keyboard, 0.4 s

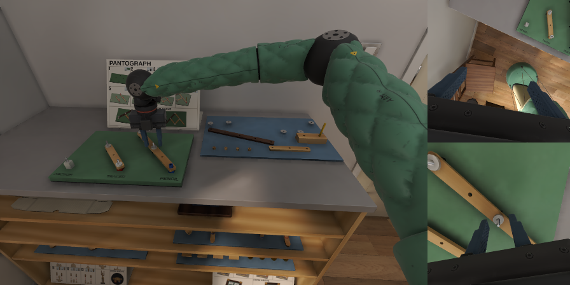R -213 405 586, 0 100 0, 100 0 9, 37. L -588 -19 335, 0 100 0, 99 0 11, 110. Base. Head -6 34. Camera 466, 0 57 82, 100 -1 0

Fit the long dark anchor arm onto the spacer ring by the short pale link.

R> d35 r35 w13 q7
